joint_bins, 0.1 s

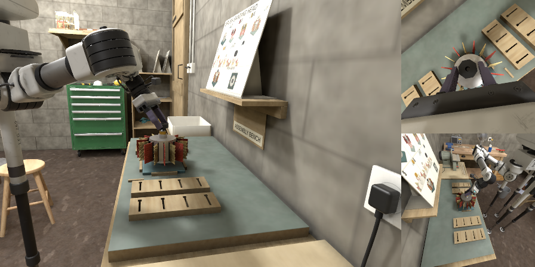R joints 39 105 -85 137 -107 101 120, 639 114 193, 54 -24 -81, -40 -92 0, 46. Torso joints 613. Base. Camera 632 -762 377, 17 96 -24, 99 -16 3

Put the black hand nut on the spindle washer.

128 128 128 128 128 128 128 116 128 128 128 128
